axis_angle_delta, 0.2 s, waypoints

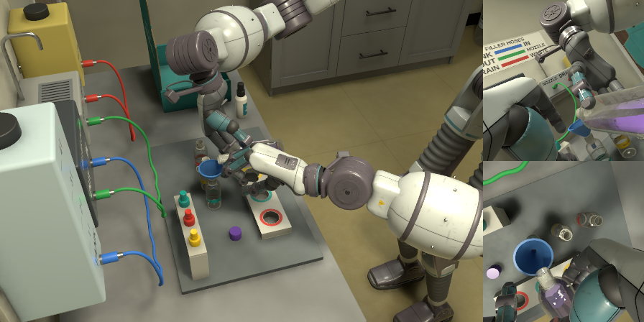R 647 34 146, -53 64 -55, 13 -58 -81, 46, tips 22 25 153, 30 91 154, 6 91 155. L 689 106 137, 55 -40 -73, -62 39 -68, 20, tips 22 -30 153, 23 -87 154, 9 -54 93. Base. Camera 890 853 901, -20 -71 -67, -96 29 -2

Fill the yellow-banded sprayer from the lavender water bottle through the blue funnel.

right position: -0.1 0.0 0.1; rotation: 0.39 0.92 -0.02 0.3; gripper: 3.1; thumb: 0.3 3.8 -1.1; index: -0.1 -2.6 -0.7; middle: 0.1 -1.4 -0.4
left position: 0.0 0.0 0.0; gripper: 2.0; thumb: 0.0 0.0 0.0; index: 0.0 0.0 0.0; middle: 0.0 0.0 0.0
base: 0.0 0.0 0.0
